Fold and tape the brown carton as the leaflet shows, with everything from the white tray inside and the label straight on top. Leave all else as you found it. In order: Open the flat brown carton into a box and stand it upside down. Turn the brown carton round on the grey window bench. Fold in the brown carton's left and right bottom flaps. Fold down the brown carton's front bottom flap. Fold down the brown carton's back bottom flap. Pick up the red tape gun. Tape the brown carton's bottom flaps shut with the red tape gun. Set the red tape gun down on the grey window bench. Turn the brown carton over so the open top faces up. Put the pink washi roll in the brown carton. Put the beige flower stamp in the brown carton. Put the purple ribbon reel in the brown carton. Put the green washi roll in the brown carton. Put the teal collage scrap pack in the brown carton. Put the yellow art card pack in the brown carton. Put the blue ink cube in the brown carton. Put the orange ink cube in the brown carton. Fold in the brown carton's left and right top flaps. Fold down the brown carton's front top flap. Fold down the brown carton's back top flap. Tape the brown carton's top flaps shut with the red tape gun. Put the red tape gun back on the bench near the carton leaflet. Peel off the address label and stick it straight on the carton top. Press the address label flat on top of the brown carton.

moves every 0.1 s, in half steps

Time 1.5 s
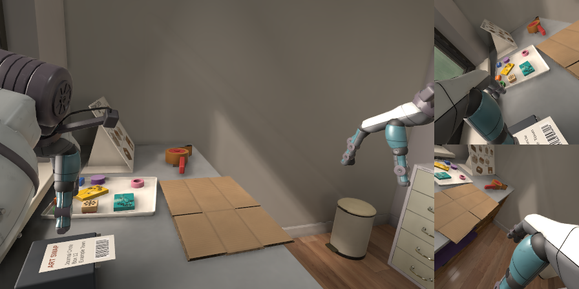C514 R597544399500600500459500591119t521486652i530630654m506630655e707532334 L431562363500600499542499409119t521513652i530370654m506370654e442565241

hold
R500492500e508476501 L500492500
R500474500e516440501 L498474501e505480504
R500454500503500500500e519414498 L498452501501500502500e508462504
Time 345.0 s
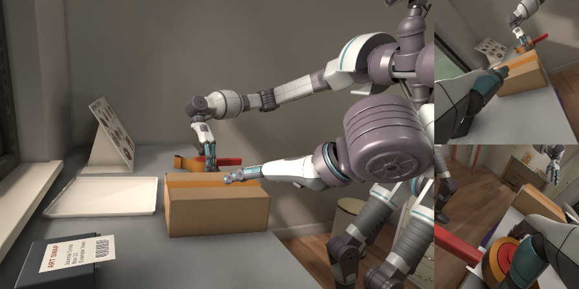C514 R493587519501600500533500406119t522486652i530630653m506630655e569523605 L531563359489599513561517422035t572372592i538323620m506310626e659505311

hold
hold
hold
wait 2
R502498499
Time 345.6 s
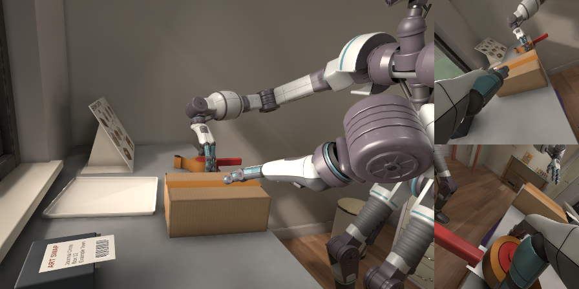C514 R492587519500600500533500406119t522486652i530630653m506630655e569524605 L531563359489599513561517422035t572372592i538323620m506310626e659505311

R503496500
R503496500
hold
hold
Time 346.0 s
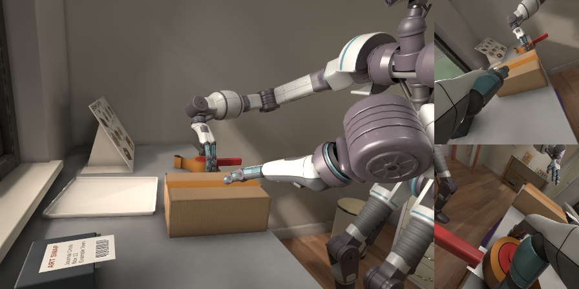C514 R493587519500600500533500406119t522486652i530630653m506630655e569523605 L531563359489599513561517422035t572372592i538323620m506310626e659505311

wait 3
Rt500510502i500496501m500496500
R497502500t500511502i500495502m500495500
Rt500510501i500495501
Rt499501500i500494500m500495500
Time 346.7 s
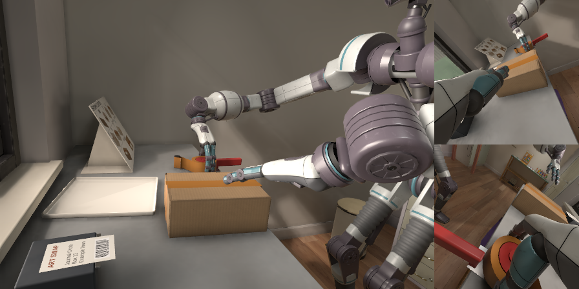C514 R493587519500600500533500406110t522495653i530626655m506626655e569524605 L531563359489599513561517422035t572372592i538323620m506310626e659505311

Ri500501500m500495500
Rm500495500
Ri500502500m500495500
Ri501500500m500495500
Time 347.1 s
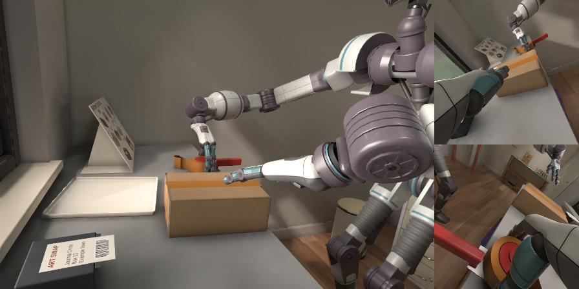C514 R493587519500600500533500406109t521493653i530626655m506619655e569524605 L531563359489599513561517422035t572372592i538323620m506310626e659505311

Rt500502501m500501500
Rt500514502i500494502m500498500
Rt501526502i499486503m500493500
Rt501533501i499480504m500488500
Rt501529501m500487500
Rt501529500i499482503m501486499
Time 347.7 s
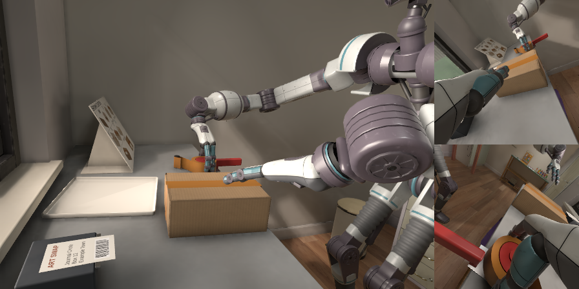C514 R493587519500600500533500406101t522499654i530622656m506619654e569523605 L531563359489599513561517422035t572372592i538323620m506310626e659505311

Rm501487500
hold
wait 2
R498480501500502500500
R495464504500506500500
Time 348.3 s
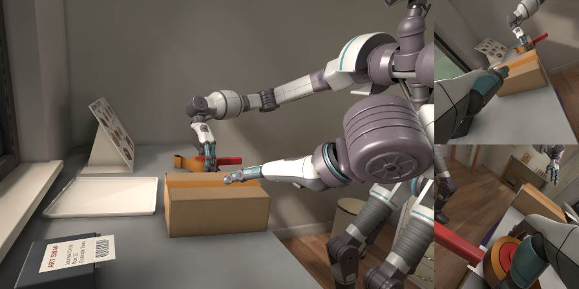C514 R492585519500600500532500405100t522498653i530620656m506619655e569523605 L531563359489599513561517422035t572372592i538323620m506310626e659506311

R489458506500514500500t499531501i499486503
R486468508500522500500
R480480513500530500500e510480520
R478490517500534500500e514480522
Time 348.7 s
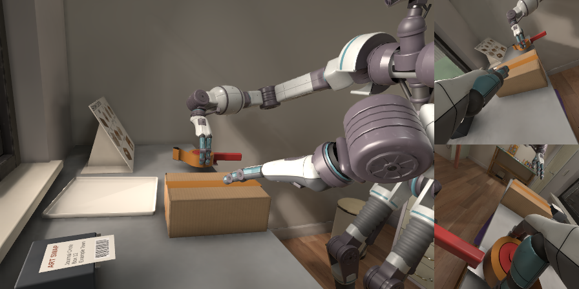C514 R489580521500600500515500401102t520497653i530623656m506618655e570520609 L531563359489599513561517422035t572372592i538323620m506310626e659505311

R478496517500536500500e516486521
R478498517500536500500e516488521
R476498518498536501500
R475498517500536503500
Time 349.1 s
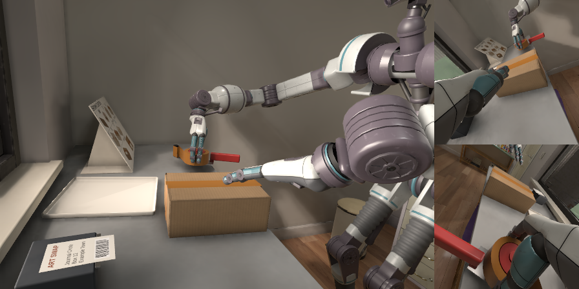C514 R484580525501600500488500401102t520497653i530623656m506618655e573517613 L531563359489599513561517422035t572372592i538323620m506310626e659506311

R476496518501538502500
R478496517500538500500
R478498517500536500500
R478498517501536502500t502532501m500490500
